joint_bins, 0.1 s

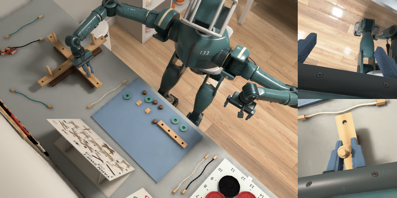R joints 93 79 -93 81 -61 83 102, 454 -438 923, 11 48 -87, 98 -20 1, 15. L joints 125 91 -90 135 -63 114 -130, 248 343 1030, -1 0 -100, 0 -100 0, 110. Torso joints 322. Base. Camera 1019 303 2370, -38 -23 -89, -57 82 3

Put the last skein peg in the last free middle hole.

128 128 128 128 128 128 128 126 128 128 128 128 128 128 128 255 128 128 128 128
